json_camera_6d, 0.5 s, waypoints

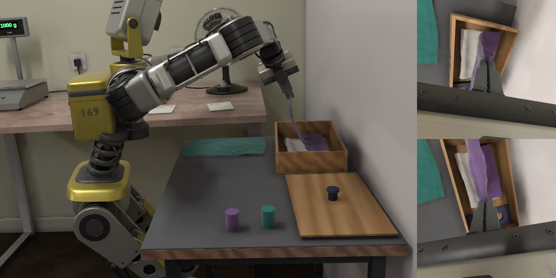R 251 -139 1349, 45 72 53, 89 -37 -25, 2. L 270 -173 1493, 43 88 22, 89 -38 -24, 2. Base. Camera 491, -7 -95 -29
{"right": {"position": [0.251, -0.139, 1.349], "rotation": [-0.016, -0.584, 0.812, 0.894, -0.372, -0.250], "gripper": 0.002}, "left": {"position": [0.270, -0.173, 1.493], "rotation": [0.129, -0.300, 0.945, 0.894, -0.378, -0.242], "gripper": 0.002}, "base": [0.000, 0.000, 0.000]}

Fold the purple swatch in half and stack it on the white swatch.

{"right": {"position": [0.215, -0.086, 1.371], "rotation": [0.011, -0.591, 0.807, 0.934, -0.283, -0.220], "gripper": 0.005}, "left": {"position": [0.235, -0.122, 1.514], "rotation": [0.129, -0.301, 0.945, 0.931, -0.292, -0.220], "gripper": 0.001}, "base": [0.000, 0.000, 0.000]}
